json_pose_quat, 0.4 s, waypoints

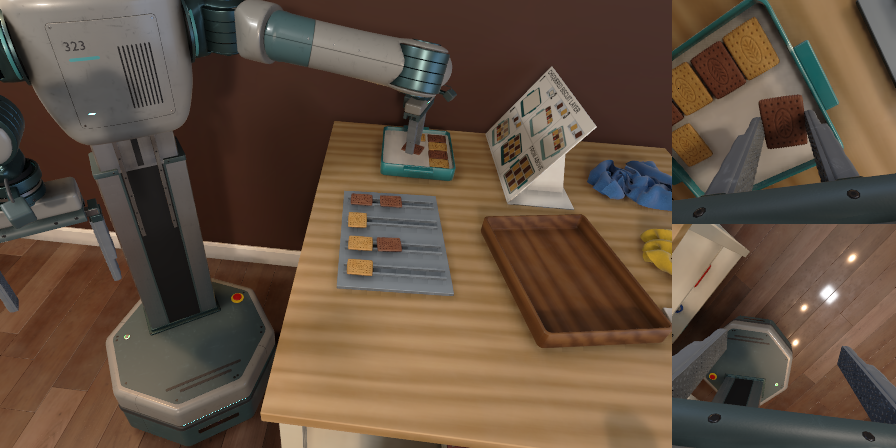R 495 -164 264, 0 0 -100, 0 -100 0, 128. L 135 764 92, -5 4 -100, 56 -83 -6, 47. Base. Camera 1077 -31 774, -67 38 -64, 47 88 3
{"right": {"position": [0.495, -0.164, 0.264], "rotation": [0.000, -1.000, 0.000, 0.001], "gripper": 0.128}, "left": {"position": [0.135, 0.764, 0.092], "rotation": [0.027, -0.956, -0.292, 0.017], "gripper": 0.047}, "base": [0.000, 0.000, 0.000]}

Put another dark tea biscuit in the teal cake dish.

{"right": {"rotation": [0.000, -1.000, 0.000, 0.000]}, "left": {"position": [0.071, 0.831, 0.090], "rotation": [0.038, -0.899, -0.436, 0.019], "gripper": 0.044}}
